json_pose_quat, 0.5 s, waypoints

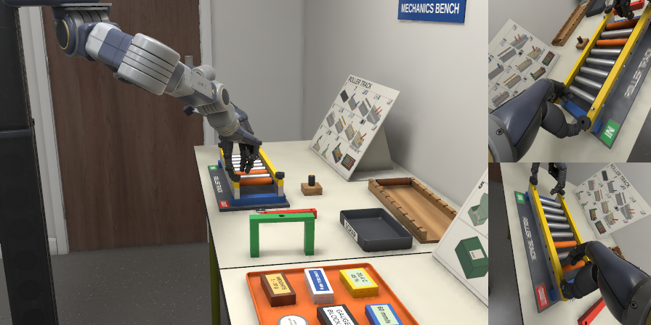R 437 -198 91, -1 0 -100, 83 56 0, 43, tips 13 20 124, 24 77 125, 6 77 126, -10 40 66, -22 39 59. L 522 98 89, 0 0 -100, -75 66 0, 53, tips 12 -10 124, 24 -78 125, 6 -78 125, -10 -40 66, -21 -39 60. Base. Camera 16 -1517 511, 30 91 -28, 95 -32 -2
{"right": {"position": [0.437, -0.198, 0.091], "rotation": [0.004, -0.467, -0.884, 0.000], "gripper": 0.043, "thumb": [0.013, 0.020, 0.124], "index": [0.024, 0.077, 0.125], "middle": [0.006, 0.077, 0.126], "ring": [-0.010, 0.040, 0.066], "little": [-0.022, 0.039, 0.059]}, "left": {"position": [0.522, 0.098, 0.089], "rotation": [0.001, 0.413, -0.911, 0.000], "gripper": 0.053, "thumb": [0.012, -0.010, 0.124], "index": [0.024, -0.078, 0.125], "middle": [0.006, -0.078, 0.125], "ring": [-0.010, -0.040, 0.066], "little": [-0.021, -0.039, 0.060]}, "base": [0.000, 0.000, 0.000]}

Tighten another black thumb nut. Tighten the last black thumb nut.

{"right": {"position": [0.456, -0.227, 0.091], "rotation": [0.000, -0.465, -0.885, 0.002], "gripper": 0.045, "thumb": [0.014, 0.017, 0.124], "ring": [-0.010, 0.040, 0.065], "little": [-0.021, 0.039, 0.059]}, "left": {"position": [0.503, 0.077, 0.089], "rotation": [0.000, 0.443, -0.896, 0.001], "gripper": 0.042, "thumb": [0.018, -0.020, 0.125], "little": [-0.022, -0.039, 0.059]}}
